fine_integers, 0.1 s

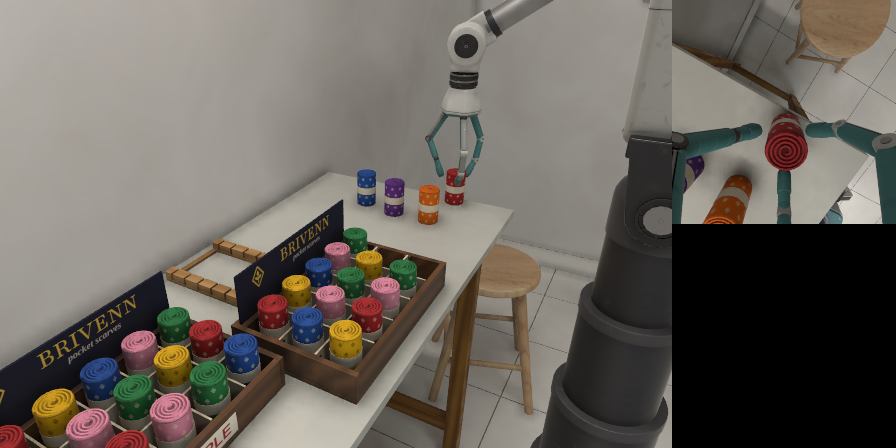R 397 -464 69, 0 0 -100, -100 0 0, 54, tips 0 -33 199, 29 17 199, -28 17 199. Base. Camera 28 640 531, 48 -75 -46, -85 -53 -2
39741,-46353,6883,-22258,22149,-18,5351,0,-3337,19922,2868,1668,19948,-2841,1661,19915,0,0,0

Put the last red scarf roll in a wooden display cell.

39754,-46343,6876,-22255,22145,-18,4757,0,-2937,19922,2468,1368,19948,-2441,1461,19915,-9,13,-3
